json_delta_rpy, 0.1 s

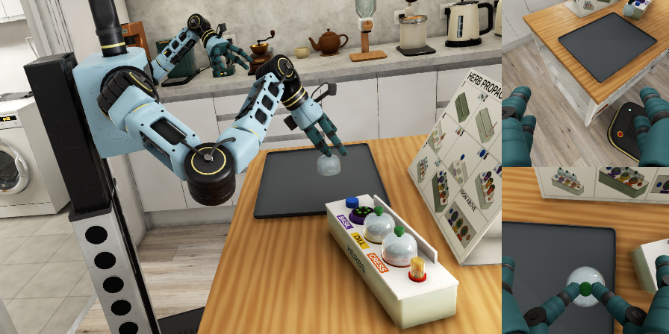R 513 -273 1012, 50 -13 -85, -27 -96 -1, 112, tips 19 -80 124, 19 79 125, -19 13 131, -19 -13 131. L 406 321 1139, 36 -66 -66, -86 -51 3, 112, tips 19 66 131, 19 -66 131, -19 -66 131, -19 66 131. Camera 160 -1163 1385, 15 91 -39, 96 -22 -15

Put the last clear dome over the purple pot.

{"right": {"position": {"x": -1.8, "y": -23.0, "z": 3.4}, "rotation": {"roll": -0.2, "pitch": -0.4, "yaw": -3.3}}}
